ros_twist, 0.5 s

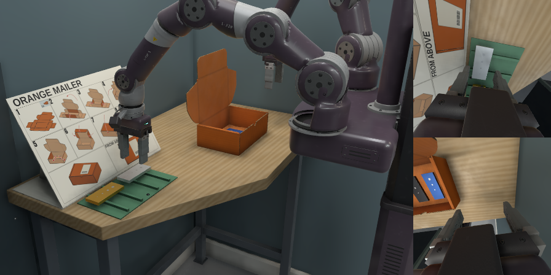R 379 -363 161, 0 0 -100, 2 -100 0, 94. L 543 264 71, 1 0 -100, -100 0 -1, 56. Base. Camera -168 1107 582, 45 -80 -39, -87 -50 1

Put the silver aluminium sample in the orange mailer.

right_twist: {linear: {x: 0.000, y: 0.000, z: 0.000}, angular: {x: 0.00, y: 0.00, z: 0.00}}
right_gripper: {position: 0.094}
left_twist: {linear: {x: 0.004, y: -0.001, z: -0.087}, angular: {x: 0.00, y: 0.00, z: 0.00}}
left_gripper: {position: 0.056}
cmd_vel: {linear: {x: 0.000, y: 0.000}, angular: {z: 0.000}}
